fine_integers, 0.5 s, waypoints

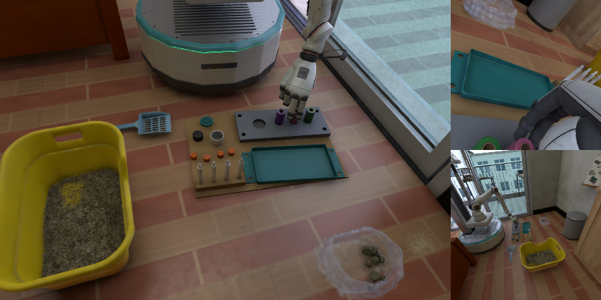R 493 276 84, 0 -1 -100, 85 -52 0, 26, tips 21 42 176, 34 90 178, 9 89 177, -14 61 80, -31 59 72. Base. Camera 1289 -137 895, -61 11 -78, 14 99 4
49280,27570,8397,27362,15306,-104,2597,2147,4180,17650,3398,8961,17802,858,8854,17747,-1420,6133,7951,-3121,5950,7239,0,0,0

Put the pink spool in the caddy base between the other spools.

49372,26776,10956,27401,15243,-113,4010,2127,3467,17646,3401,9733,17798,865,9717,17752,-1420,6083,8301,-3121,5900,7539,16,5,3
